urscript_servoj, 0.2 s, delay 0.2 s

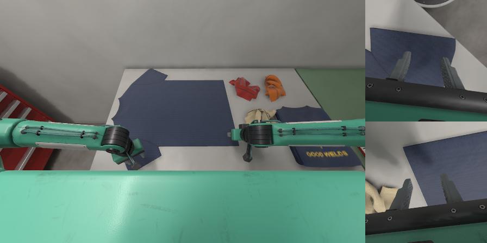R joints 75 64 -115 138 27 -68 91, 418 -261 859, 45 1 -90, -1 100 0, 51. L joints 66 57 -106 141 53 -78 119, 302 213 846, -1 -1 -100, -49 87 -1, 54. Torso joints 678. Base. Head 0 58. Camera 123 0 1454, 53 0 -85, 0 -100 0
servoj([1.3127, 1.1147, -2.0103, 2.4022, 0.4743, -1.1926, 1.5845]) # right
rq_move(137) # right
servoj([1.1541, 0.9997, -1.8499, 2.4611, 0.9317, -1.3648, 2.0740]) # left
rq_move(130) # left
set_torso([0.678])
set_base([0.000, 0.000, 0.0000])
set_head([0.0010, 1.0113])

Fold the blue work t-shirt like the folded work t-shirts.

servoj([1.1762, 1.0981, -2.0431, 2.3948, 0.2326, -1.2054, 1.6910]) # right
servoj([1.0784, 0.9793, -1.8965, 2.4729, 0.8112, -1.3605, 2.2031]) # left
rq_move(139) # left
set_torso([0.679])
